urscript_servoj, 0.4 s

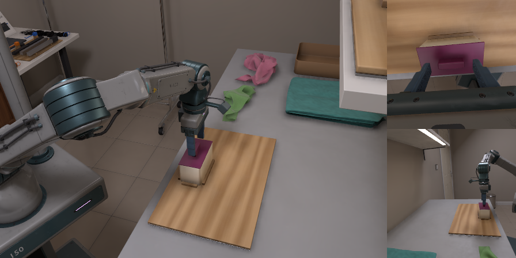R joints -12 54 74 97 -54 72 -104, 337 445 121, 0 1 -100, 38 -93 -1, 74. Torso joints 481. Camera 877 -156 761, -55 60 -59, 76 65 -4
servoj([-0.2144, 0.9405, 1.2918, 1.6981, -0.9490, 1.2650, -1.8074])
rq_move(84)
set_torso([0.481])

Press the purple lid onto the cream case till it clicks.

servoj([-0.1223, 0.8308, 1.4106, 1.7237, -0.8439, 1.3453, -1.8328])
